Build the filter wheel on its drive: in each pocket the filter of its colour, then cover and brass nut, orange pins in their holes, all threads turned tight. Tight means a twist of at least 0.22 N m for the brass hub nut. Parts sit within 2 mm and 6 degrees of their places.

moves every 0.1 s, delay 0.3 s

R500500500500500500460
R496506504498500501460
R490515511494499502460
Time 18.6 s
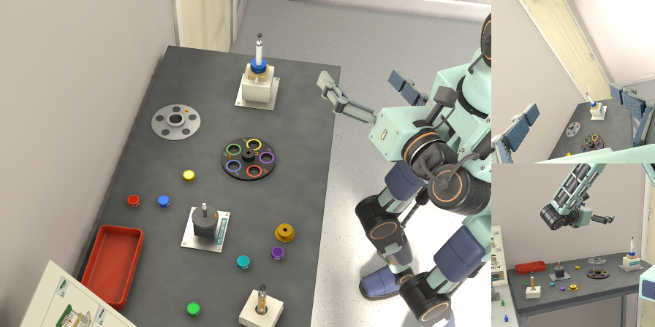C550 R552677443461507592589529535138e627610418

R483525519487499504460
R478532525479499507460
R476536526472499508460
R476536526468499509460
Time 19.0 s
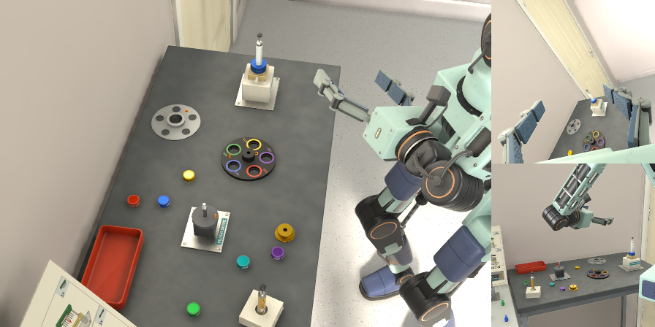C550 R548683448460515591588536533107e625610419

R477534524466501509470
R479533522466502509500
R480531521466504508500
R480530520465505507500
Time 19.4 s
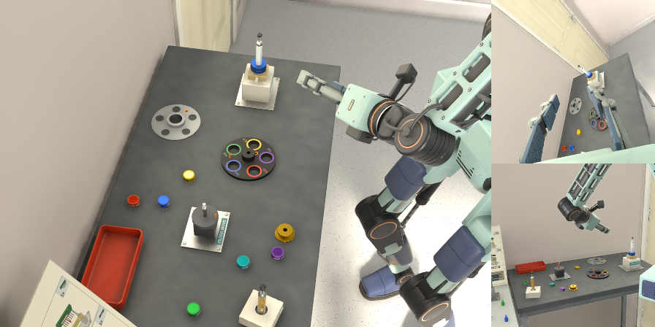C550 R537699459456547577581558511048e621602432

R480531519465506506500
R482532518465506505500
R486526514471506503500
R490517509480504501500
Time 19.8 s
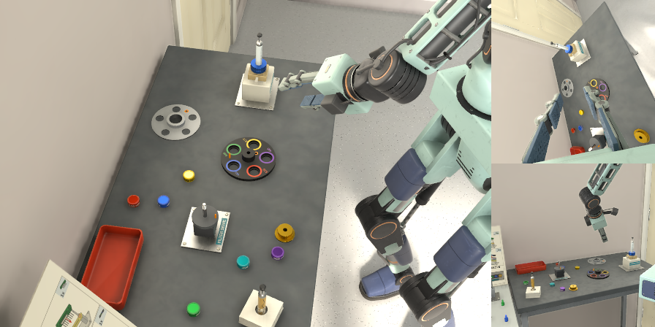C550 R529713468455574549573563473048e617596449

R492512506486503501500
R493512506488503501500
R494512506488503500500
R493512506488503500500
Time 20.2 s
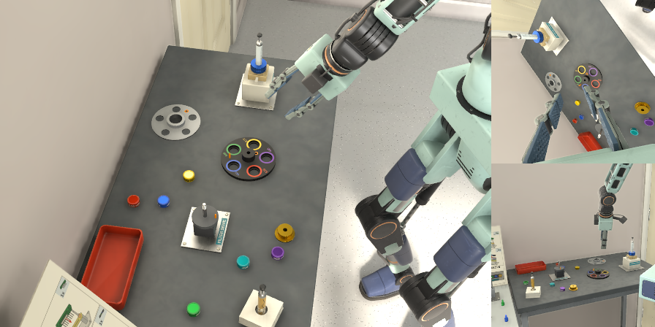C550 R524722473455585526568552448048e612595455

R494510506490503500500
R495510504491502500500
R496510503492502500500
R496509504492502500500
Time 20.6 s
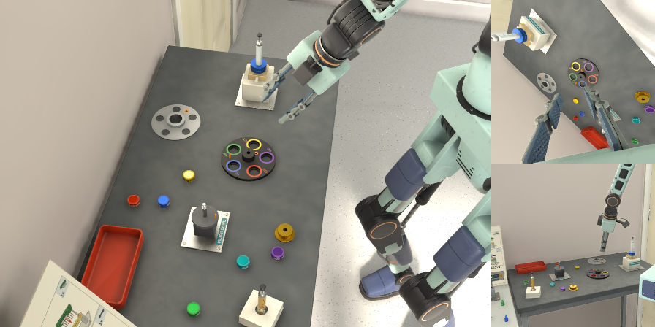C550 R521727475455588513565542437048e606595462

R496510504492502499500
R496510504492502499500
R496510504492502499500
R496509503492502500500
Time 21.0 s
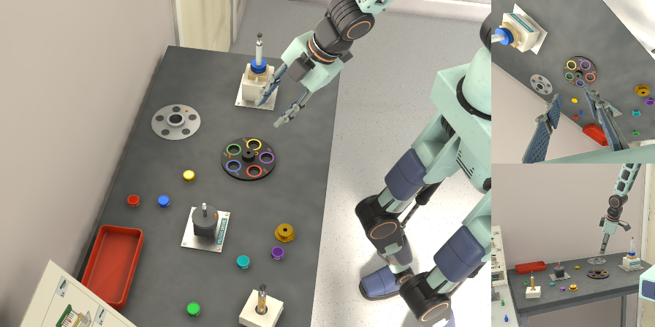C550 R519731476456590504563534431048e600596472

R495512504491503500500
R492517504489504499500
R491522504486504498500
R490523505485504498500
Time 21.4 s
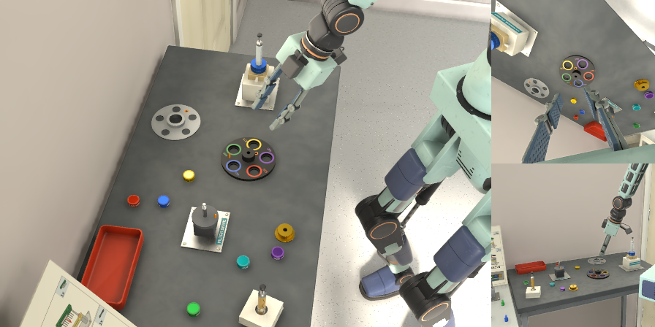C550 R517734478456590496561527426048e597598482

R491524504486504499500
R491527502487504499500
R493524500491502499500
R496518499
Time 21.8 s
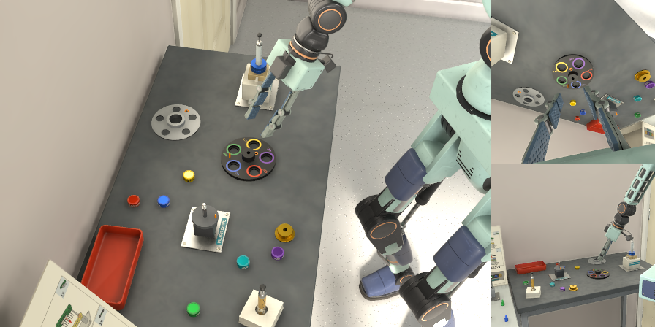C550 R512745480458588479556508418048e588610509

R499510498499500500500
hold
R500500501
hold
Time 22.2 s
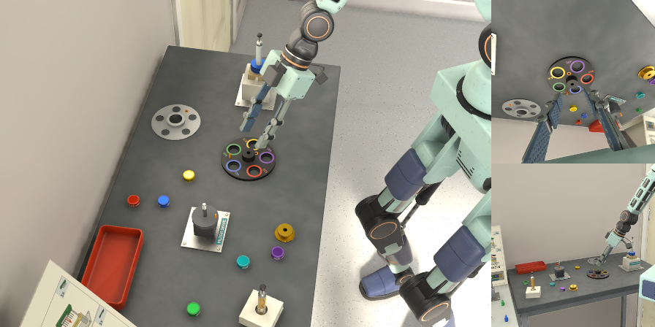C550 R510753479459587473555500416048e583619519

hold
R498509498
R495517497
R495521496
R496519497
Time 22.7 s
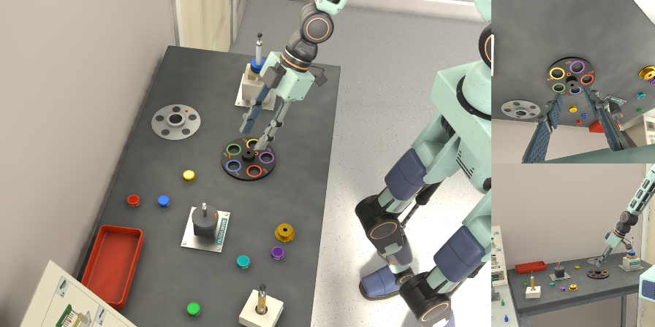C550 R510753479458587473555500416048e583619519

R497516497
R497513498
hold
hold
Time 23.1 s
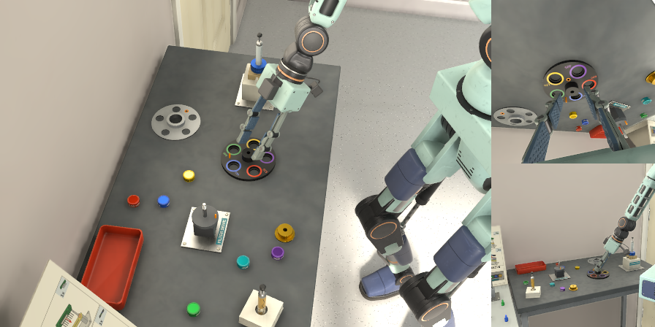C550 R508762478458587473555500416048e575626518

R500500500
hold
hold
hold
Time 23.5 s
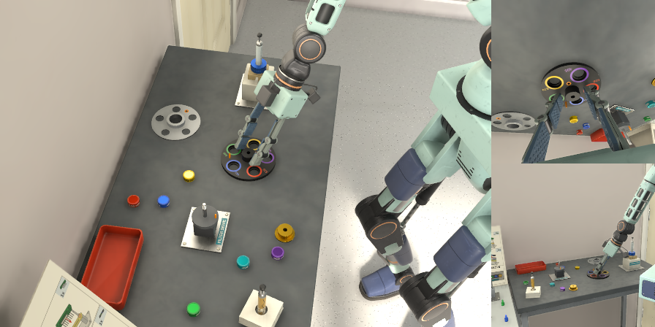C550 R508764477458587473555500416048e573627518

R500500500500500500473
hold
hold
hold
hold
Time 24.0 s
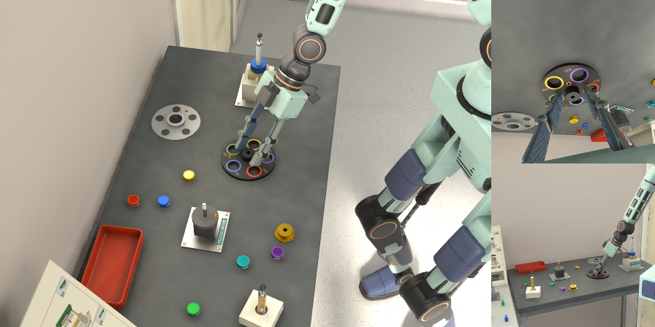C550 R508764477458587473555500416044e573627518

hold
hold
hold
hold
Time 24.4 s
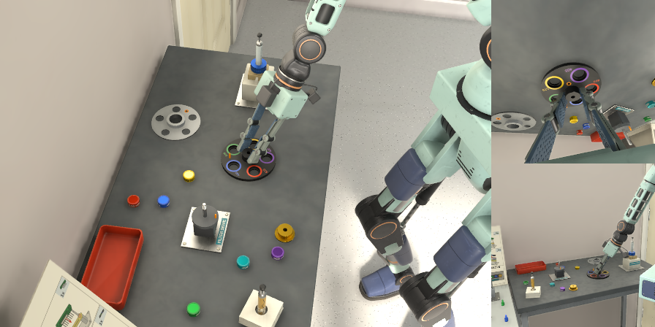C550 R508764477458587473555500416030e573627518

hold
R500494500
R500486500500501500500
R498473498500504500500
R496462493500507500500
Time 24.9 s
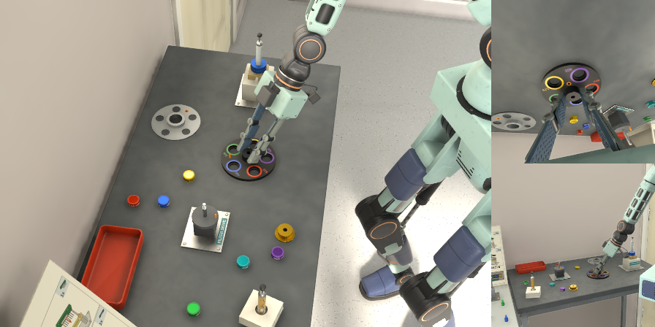C550 R508764477458587473555500416029e573627518

R492455481500513500500
R487456472500518500500
R487468470501517500500
R488480473500514500500
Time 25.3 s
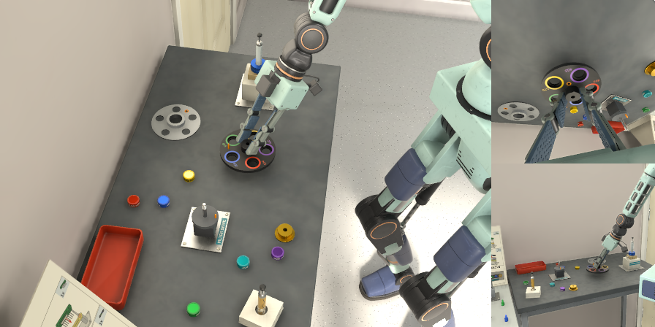C550 R506751475456587476548500412029e580614507

R488487476500513500500
R489489477500512500500
R489490475500511501500
R489492475500511501500
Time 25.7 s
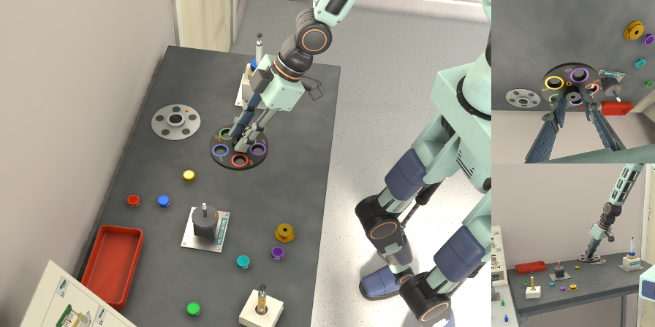C550 R501739463453587487525500403029e582605480

R489494474501511500500
R489495474501511500500
R488494472500512501500
R485495466500514501500e509517442
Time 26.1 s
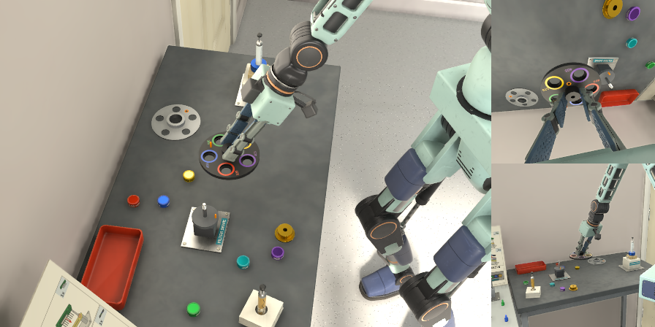C550 R496736453451587495508499400029e584605458

R483496460501514501500
R485499463501511501500
R488503471500508501500
R492507482
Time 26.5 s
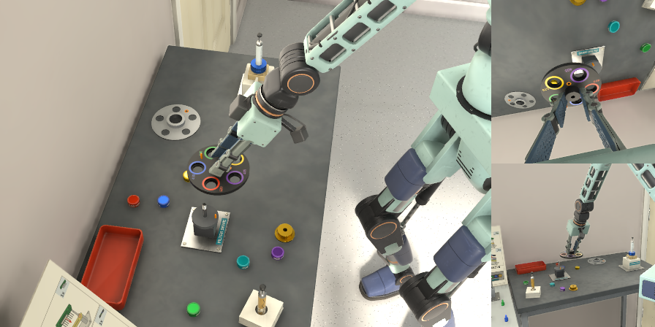C550 R490734440451587505488500401029e587613433

R495509490500502500500
hold
R500501499
hold
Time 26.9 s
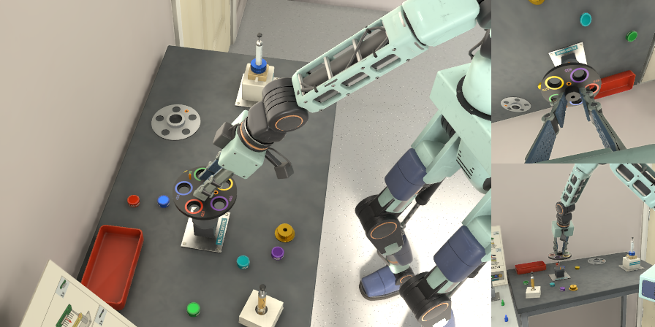C550 R486736428452587511478500402029e587620422

hold
hold
R500505500
R501509500
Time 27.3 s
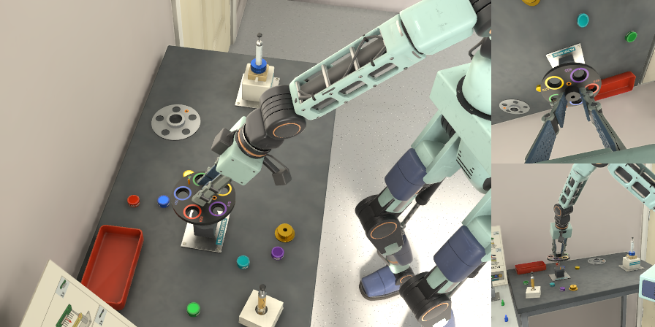C550 R485737428452587511477500403029e587621422

R501510500
R500508501
R500505501
R500503500
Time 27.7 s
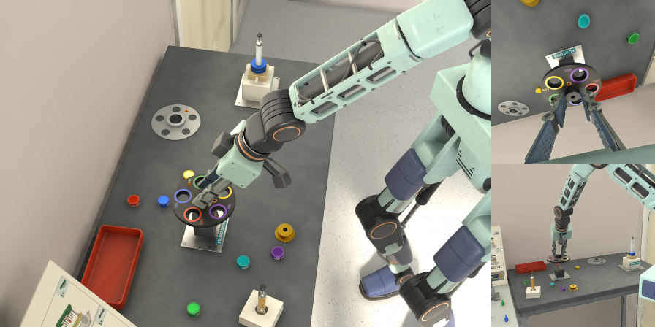C550 R486740428452587511478500403029e586622421

R501502499
R501503500500500501500
R501505500500500502500
R502507500500500503500
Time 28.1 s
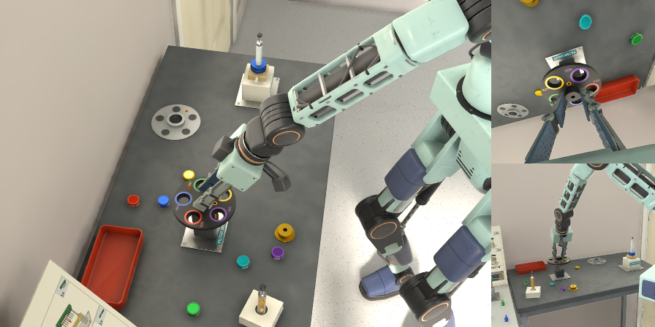C550 R485742428452587511477500403029e585623421

R502509500
R501509500
R501506500
hold
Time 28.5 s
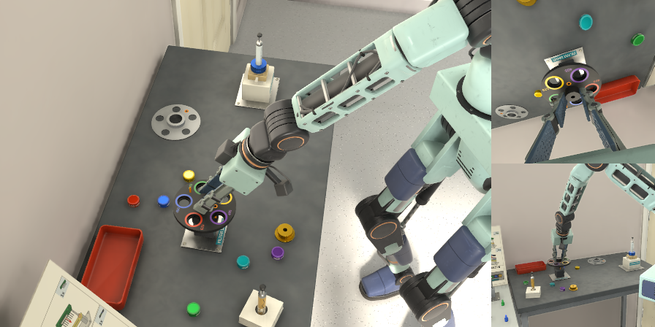C550 R486745428449585511478499403029e585624420

hold
R500504500500500498500
R500509500500500497500
R500510500500500498500
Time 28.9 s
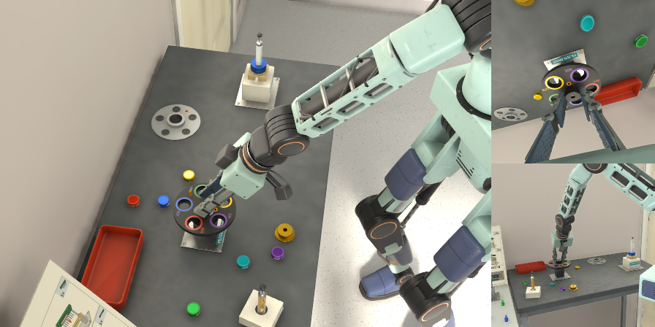C550 R486746428449585511477500403029e584625419

R500508500
R500506500
R500506500
hold
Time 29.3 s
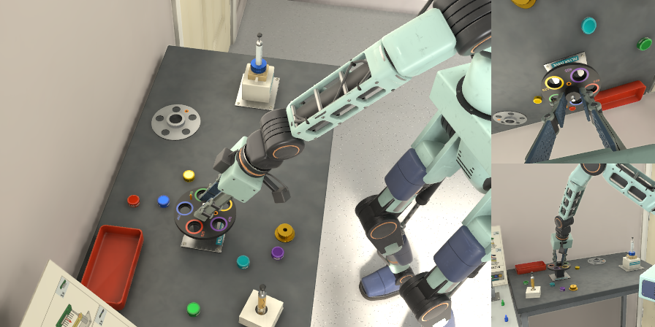C550 R486750428452587511477500403029e581627420

R500502500
hold
hold
R500503500500500499511
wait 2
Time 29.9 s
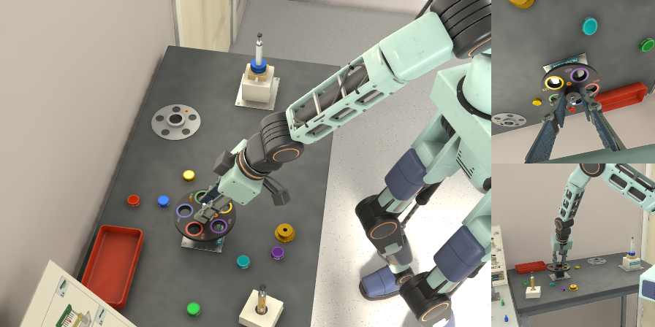C550 R485751428452587511477500403029e581628419

hold
hold
hold
R500493500500500500503
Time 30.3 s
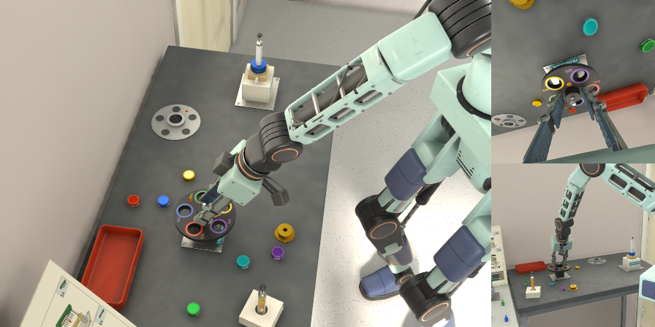C550 R485752428452587511477500403040e580628420

R499485501
R491480507500501499500
R482482514499501497500
R471493523498502494500
R464503528498502493500
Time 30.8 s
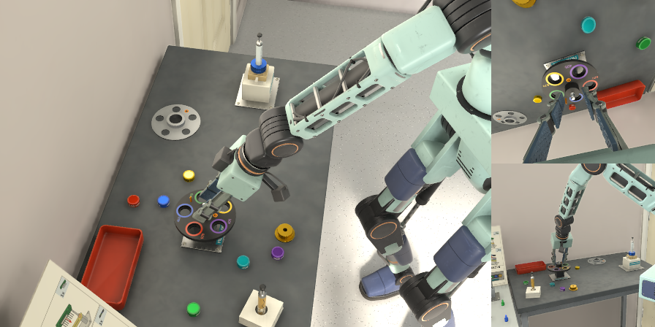C550 R484747429453587511477500403041e581626421

R465511527498502493500
R470515523498502494500
R478517516498501496500
R484519511499501497500
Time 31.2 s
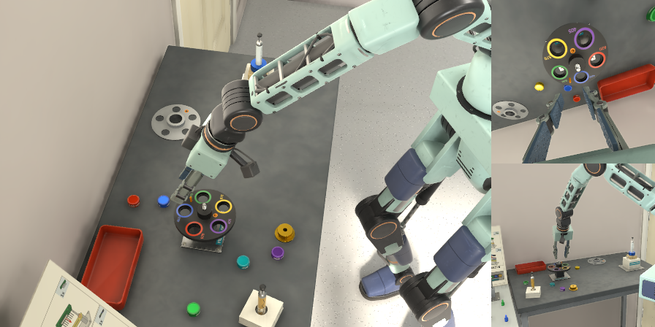C550 R470747440462592510474500403044e568631432

R490517506
R494514503
R498507501500500500500
hold
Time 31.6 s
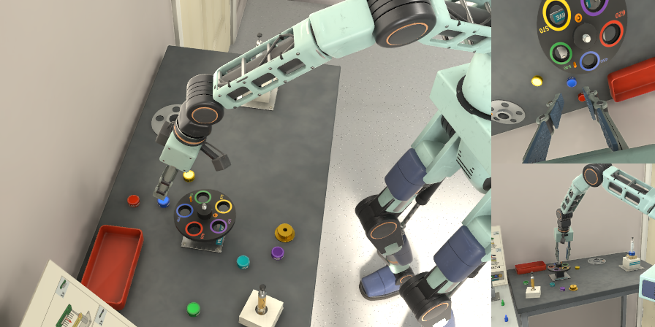C550 R463754445467594509472500404044e559640437

R500500500
hold
hold
R498511500
R496522500
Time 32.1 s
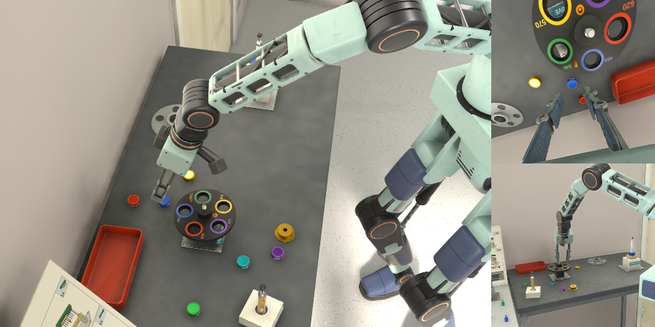C550 R462756445467594509472500404044e558641437

R496524500
R497518500
R499509500
hold
